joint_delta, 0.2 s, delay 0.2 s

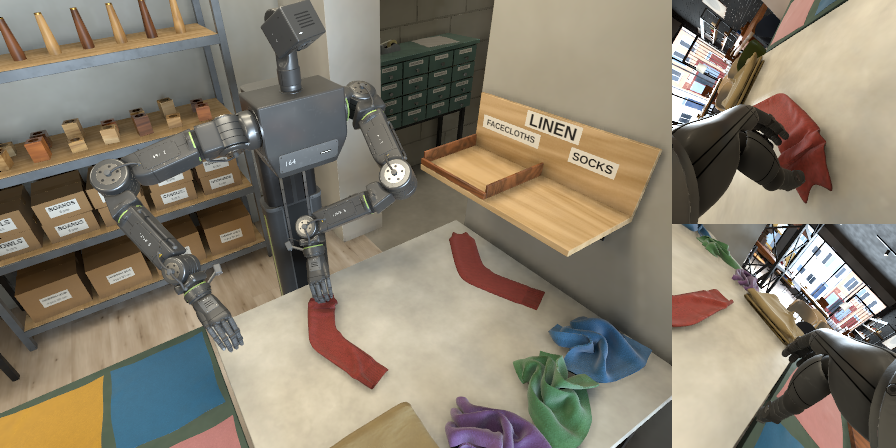R joints -51 83 16 112 31 -10 43, 433 -397 137, 25 7 -97, 93 25 26, 71, tips 12 -3 105, 18 81 105, 3 81 105, -10 81 103, -23 79 90. L joints 65 -3 -122 101 17 -81 98, 339 -113 43, 12 13 -98, -88 48 -4, 44, tips 12 -11 104, 17 -67 105, 3 -68 105, -11 -68 102, -23 -70 92. Torso joints 781. Base. Camera 1139 -428 907, -73 35 -58, 48 87 -8

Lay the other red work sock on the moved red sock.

R503500497500498500501501t500500500i500500500m500500500r500500500l500501499 L525474522447461529490501t500500500i500500500m500500500r500500500l500501500 B500500500
